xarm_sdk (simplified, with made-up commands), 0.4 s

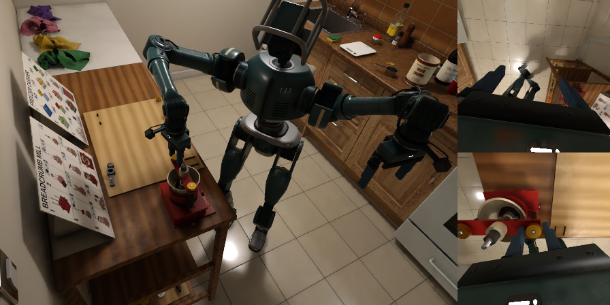R 489 -175 209, 1 0 -100, -38 -93 0, 37. L 438 432 433, 0 1 -100, 72 -69 0, 110. Base. Camera 1095 266 989, -66 -27 -71, -47 88 10
right.set_servo_cartesian([489.4, -174.6, 208.6, -179.9, -0.5, -22.2])
right.set_gripper_position(285)
left.set_servo_cartesian([438.1, 431.9, 432.8, -179.8, -0.2, 46.3])
left.set_gripper_position(850)
base.move(0.0, 0.0, 0.0)

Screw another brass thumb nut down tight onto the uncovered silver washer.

right.set_servo_cartesian([489.4, -174.6, 208.6, -180.2, -0.3, 30.4])
left.set_servo_cartesian([437.9, 432.0, 432.8, -179.8, -0.3, 46.3])
